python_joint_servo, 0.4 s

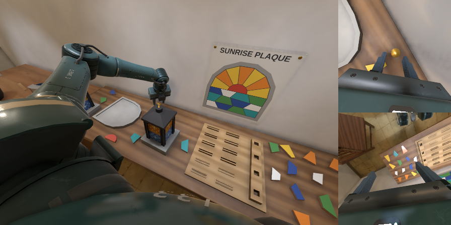R joints -14 131 35 104 -47 94 -147, 373 -303 393, 0 0 -100, 0 100 0, 110. L joints 98 59 -124 81 -104 61 88, 526 483 54, 19 30 -93, 85 -52 0, 44. Torso joints 409. Base. Head 39 42. Camera 94 52 523, 57 46 -67, 63 -78 0
right.servo_j([-0.237, 2.286, 0.616, 1.814, -0.828, 1.643, -2.558])
right.gripper.move(0.110)
left.servo_j([1.706, 1.031, -2.158, 1.408, -1.818, 1.069, 1.534])
left.gripper.move(0.044)
torso.move(0.409)
base.move(0.000, 0.000, 0.000)
head.move(0.682, 0.741)

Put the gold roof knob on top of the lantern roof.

left.servo_j([1.650, 1.002, -2.154, 1.344, -1.811, 1.020, 1.520])
